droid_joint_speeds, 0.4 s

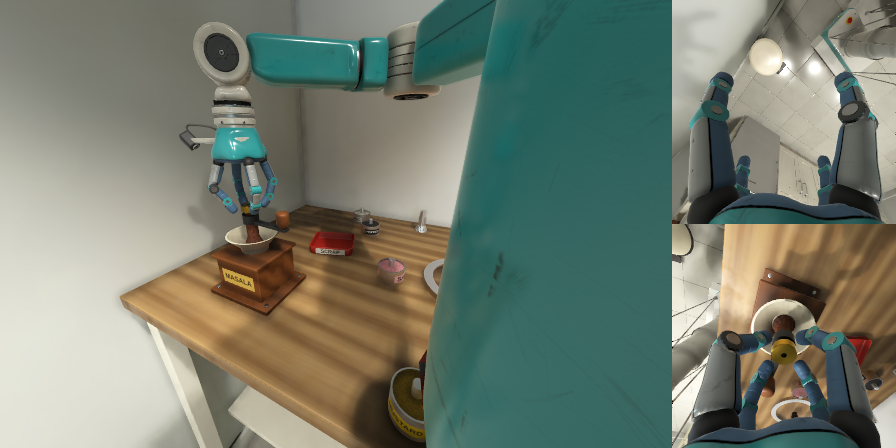R joints 67 70 -63 104 90 -89 159, 457 -330 1037, 0 -1 -100, -36 -93 0, 39, tips 0 -26 123, 26 0 123, 0 26 123, -26 0 123. L joints 27 110 -12 111 -66 96 -66, 324 482 1190, 0 0 -100, 0 -100 0, 126, tips 0 73 123, 73 0 123, 0 -73 123, -73 0 123. Torso joints 527. Base. Head -59 22. Camera 124 -80 1158, 47 -79 -38, -86 -51 0

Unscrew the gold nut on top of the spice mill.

[-0.01, 0.00, 0.00, 0.00, -0.01, 0.01, 0.00, 0.69, 0.000, 0.000, 0.000, 0.000, 0.000, 0.000, 0.000, 0.000, 0.000, 0.000, 0.000, 0.000, 0.00, 0.00, 0.00, 0.00, 0.00, 0.00, 0.00, 0.00, 0.000, 0.000, 0.000, 0.000, 0.000, 0.000, 0.000, 0.000, 0.000, 0.000, 0.000, 0.000, 0.000, 0.000, 0.000, 0.000, 0.00, 0.00]
